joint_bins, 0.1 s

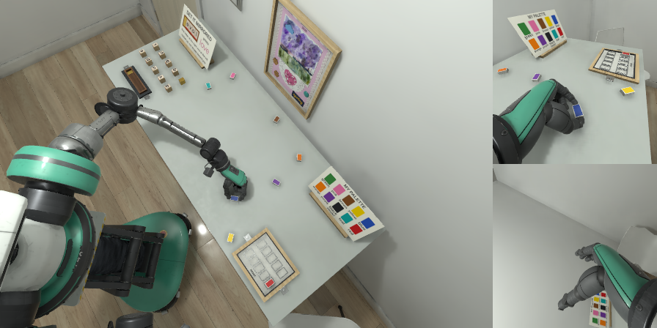R joints 60 -10 -6 127 -1 -89 101, 516 -99 558, 67 72 17, 74 -65 -13, 96, tips 15 -12 123, 21 106 124, 4 106 125, -13 107 122, -28 104 102. L joints 13 69 -23 104 88 -36 18, 493 272 15, -1 -56 -83, -100 4 -1, 16, tips 15 -24 125, 15 -68 126, 6 -43 74, -10 -40 66, -22 -39 59. Torso joints 269. Base. Camera 538 46 1004, -2 35 -94, 99 12 3

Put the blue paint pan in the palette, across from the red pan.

128 128 128 128 128 128 128 255 128 128 128 128 128 128 128 128 128 128 128 128 128 128 128 128 128 128 128 128 128 128 1 128 129 127 128 127 127 128 128 128 128 128 128 128 128 128 128 128 128 128
